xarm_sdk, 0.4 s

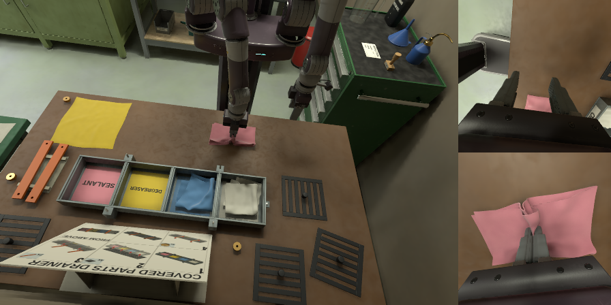R 421 -1 16, 0 0 -100, 0 100 0, 5. L 362 227 134, 0 0 -100, 100 1 0, 55. Base. Camera 1019 -28 812, -53 2 -85, -9 99 8
right.set_servo_cartesian([420.7, -1.1, 16.4, -179.9, 0.1, -179.9])
right.set_gripper_position(42)
left.set_servo_cartesian([362.1, 227.0, 134.4, -180.0, -0.1, 90.5])
left.set_gripper_position(494)
base.move(0.0, 0.0, 0.0)

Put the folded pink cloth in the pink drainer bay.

right.set_servo_cartesian([420.6, -1.6, 30.1, -179.9, 0.6, -179.9])
right.set_gripper_position(0)
left.set_servo_cartesian([361.7, 226.9, 134.6, -180.0, -0.1, 90.5])
